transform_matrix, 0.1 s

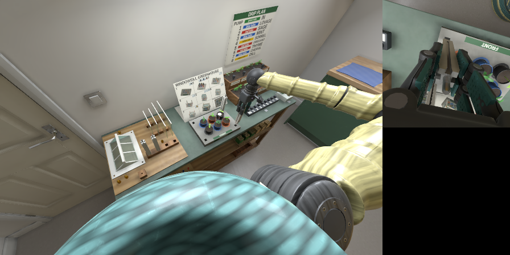R 531 -588 1042, -1 0 -100, -7 100 0, 23. Base. Head -25 53. Camera 118 -37 1666, 54 -25 -80, -42 -91 0
matrix: -0.998 -0.068 -0.010 0.531 -0.068 0.998 0.002 -0.588 0.010 0.003 -1.000 1.042; gripper: 0.023
base: 0.000 0.000 0.000
head: -0.436 0.926

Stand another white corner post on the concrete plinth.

matrix: -0.998 -0.068 -0.008 0.530 -0.068 0.998 -0.001 -0.588 0.008 0.000 -1.000 1.035; gripper: 0.014
head: -0.433 0.925
